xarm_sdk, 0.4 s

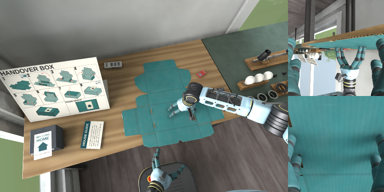R 463 -93 800, -1 0 -100, 2 100 0, 112, tips 19 -66 131, 19 66 132, -19 65 132, -19 -66 131. L 228 48 824, 60 -60 -53, 70 71 -1, 112, tips 19 66 131, 19 -66 131, -19 -66 131, -19 66 131. Base. Camera 221 182 1607, 41 -10 -91, -19 -98 2
right.set_servo_cartesian([463.0, -92.5, 799.9, -179.8, -0.3, 178.8])
right.set_gripper_position(850)
right.move_thumb(18.8, -66.2, 131.3)
right.move_index(18.6, 65.7, 131.5)
right.move_middle(-18.6, 65.0, 131.6)
right.move_ring(-18.6, -65.6, 131.1)
left.set_servo_cartesian([228.1, 47.8, 823.5, -178.8, 57.8, 136.4])
left.set_gripper_position(850)
left.move_thumb(18.6, 66.0, 131.1)
left.move_index(18.6, -66.1, 131.0)
left.move_middle(-18.6, -66.1, 131.0)
left.move_ring(-18.6, 66.0, 131.1)
base.move(0.0, 0.0, 0.0)

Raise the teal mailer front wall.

right.set_servo_cartesian([465.7, -93.2, 789.6, -179.9, 0.2, 178.8])
right.move_thumb(18.7, -65.6, 131.2)
right.move_index(18.6, 65.6, 131.5)
right.move_middle(-18.6, 65.5, 131.4)
right.move_ring(-18.6, -65.3, 131.1)
left.set_servo_cartesian([218.7, 44.4, 818.8, -180.3, 59.9, 133.7])
left.move_thumb(18.6, 66.1, 131.0)
left.move_ring(-18.6, 66.2, 131.0)
base.move(0.0, 0.1, 0.0)
